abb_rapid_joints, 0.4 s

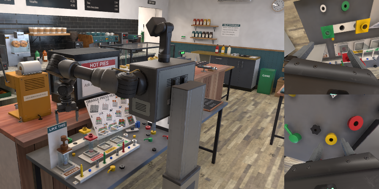R joints 75 52 -123 106 -47 -20 -86, 383 -381 53, 0 0 -100, 70 -72 0, 58. L joints 101 24 -127 83 -59 15 -49, 590 257 238, -1 0 -100, -32 -95 0, 110. Torso joints 911. Base. Camera -676 1013 856, 62 -73 -29, -75 -66 3
T_ROB_R: MoveAbsJ [74.5,52.1,-123.5,105.5,-47.1,-20.2,-85.8], vmax, fine, tool0;
T_ROB_R: g_MoveTo 57.5;
T_ROB_L: MoveAbsJ [101.5,23.6,-127.1,82.9,-59.3,14.6,-49.0], vmax, fine, tool0;
T_ROB_L: g_MoveTo 110.0;
Set_torso [911.5];
Set_base [0.0,0.0,0.0];

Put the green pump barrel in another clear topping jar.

T_ROB_R: MoveAbsJ [73.7,51.9,-123.6,104.5,-46.2,-20.1,-87.0], vmax, fine, tool0;
T_ROB_L: MoveAbsJ [91.2,21.1,-125.7,67.1,-56.9,14.0,-38.5], vmax, fine, tool0;
T_ROB_L: g_MoveTo 70.0;
